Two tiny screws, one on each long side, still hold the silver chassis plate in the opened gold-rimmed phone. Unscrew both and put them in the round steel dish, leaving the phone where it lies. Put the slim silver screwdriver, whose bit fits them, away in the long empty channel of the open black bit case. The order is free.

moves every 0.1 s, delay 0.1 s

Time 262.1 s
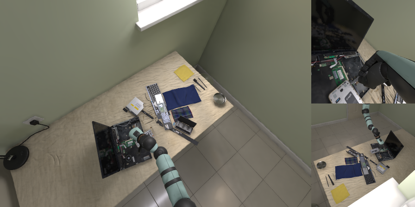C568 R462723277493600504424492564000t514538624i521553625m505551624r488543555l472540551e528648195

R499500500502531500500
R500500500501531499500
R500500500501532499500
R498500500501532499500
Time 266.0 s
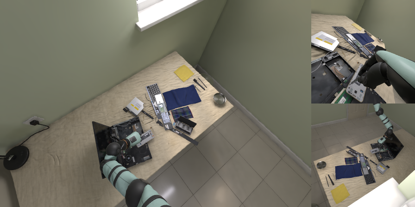C568 R463724277499600507580496560000t515539624i521554626m505551624r488543555l472540551e484634214

R499503499501471496500
R498503499501470497500
R500503499500470498500
R501503499500470498500
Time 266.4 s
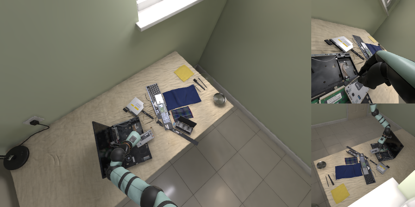C568 R462724277502600508547492588000t515538624i521553625m505550624r488543555l472540551e499642206

R501503500500470499500
R501503499500470500500
R502503499500469500500
R502503499500469501500
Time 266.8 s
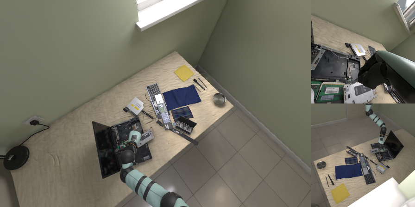C568 R461724277500600509504491600000t515539624i521553625m505550624r488543555l472540551e517647200

R503503498500470501500
R503503498500470501500
R502503499500470501500
R502503499500470501500
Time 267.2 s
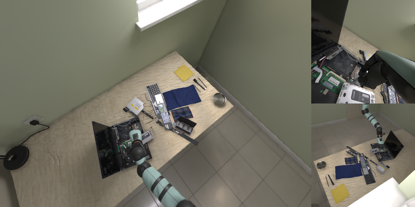C568 R461724277496600508459491591000t515539624i521553625m505550624r488543555l472540551e530648193

R503503498500470500500
R503503499499470500500
R502503499499470501500
R502503500499470501500
